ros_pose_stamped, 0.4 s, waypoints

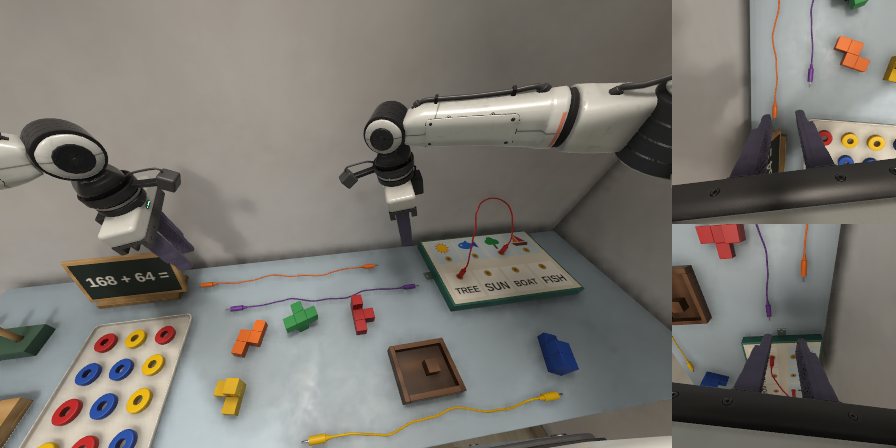R 494 -218 190, 0 -32 -95, 98 -17 6, 34. L 492 269 186, 13 -6 -99, -97 -19 -12, 34. Base. Camera 151 -11 568, 72 -10 -69, -13 -99 0
right_pose: {position: {x: 0.4937, y: -0.2185, z: 0.1896}, orientation: {x: 0.758, y: 0.631, z: -0.103, w: 0.125}}
right_gripper: {position: 0.0343}
left_pose: {position: {x: 0.4915, y: 0.2694, z: 0.1863}, orientation: {x: -0.769, y: 0.635, z: -0.070, w: 0.019}}
left_gripper: {position: 0.0337}
base: {forward: 0.0000, left: 0.0000, turn_left: 0.000}

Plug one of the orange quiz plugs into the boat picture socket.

right_pose: {position: {x: 0.4939, y: -0.2194, z: 0.1893}, orientation: {x: 0.758, y: 0.632, z: -0.102, w: 0.125}}
left_pose: {position: {x: 0.4922, y: 0.2689, z: 0.1859}, orientation: {x: -0.769, y: 0.635, z: -0.069, w: 0.019}}
base: {forward: 0.0087, left: 0.0006, turn_left: 0.098}
